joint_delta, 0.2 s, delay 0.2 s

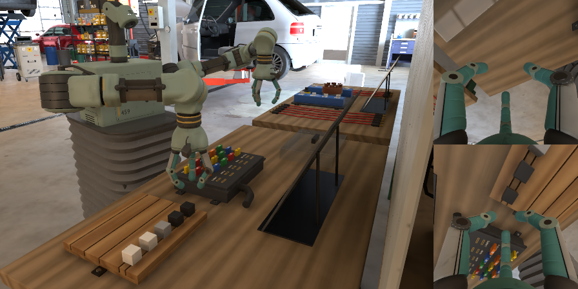R joints 102 27 -98 82 -113 108 7, 562 -142 958, 0 0 -100, -97 -23 0, 39, tips 0 -27 147, 24 14 146, -24 14 147. L joints 131 78 -108 112 -125 136 -92, 360 441 1041, 0 0 -100, 24 -97 0, 71, tips 0 43 146, 37 -22 146, -37 -22 146. Torso joints 304. Base. Camera 1135 -645 1334, -65 68 -34, 72 69 -1

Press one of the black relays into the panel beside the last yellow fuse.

R480522485465496476450501t500500499i500500500m500500500 L500501500500500500499501i500500500m500500500 B500500500
